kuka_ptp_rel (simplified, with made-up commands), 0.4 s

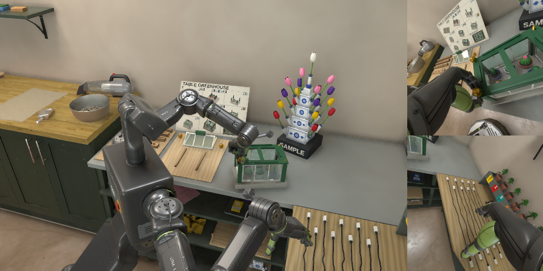R joints 90 105 -62 127 -88 78 -156, 334 -420 254, 0 0 -100, 100 0 0, 96, tips 15 -12 123, 21 106 124, 4 106 125, -13 107 122, -28 104 102. L joints 111 11 -113 83 91 -105 142, 517 113 168, 0 0 -100, -21 -98 0, 28, tips 15 -25 125, 24 -69 125, 6 -69 125, -10 -41 66, -21 -39 60. Torso joints 367. Base. Camera -181 -924 1065, 38 76 -53, 89 -45 -1

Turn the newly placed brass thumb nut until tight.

R: PTP_REL {A1 -0.03, A2 -0.01, A3 -0.07, A4 -0.11, A5 -0.01, A6 -0.07, A7 -0.09}
L: PTP_REL {A1 0.17, A2 0.56, A3 -0.07, A4 1.40, A5 -1.22, A6 1.00, A7 -1.78}
L: GRIP(18.3)
L: SET_thumb({thumb_x -0.2, thumb_y -5.3, thumb_z 0.1})
L: SET_index({index_x 0.0, index_y 5.1, index_z 0.0})
L: SET_middle({middle_x 0.0, middle_y 5.4, middle_z 0.0})
